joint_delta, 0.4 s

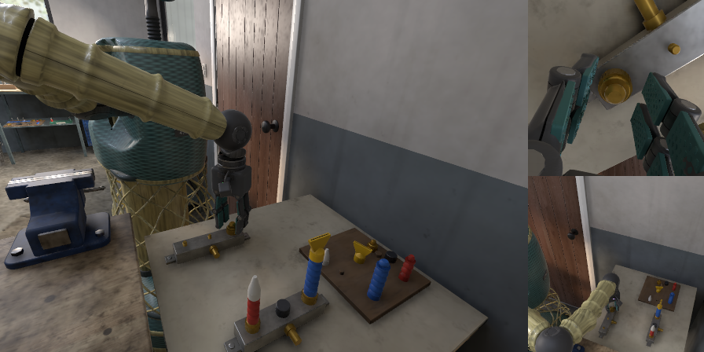R joints 117 36 57 124 100 65 145, 584 -78 65, 0 0 -100, -91 -42 0, 42. Torso joints 602. Base. Camera 1009 -400 434, -64 64 -41, 69 72 5

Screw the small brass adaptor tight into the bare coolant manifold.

R498462543435547536343500 B500500500
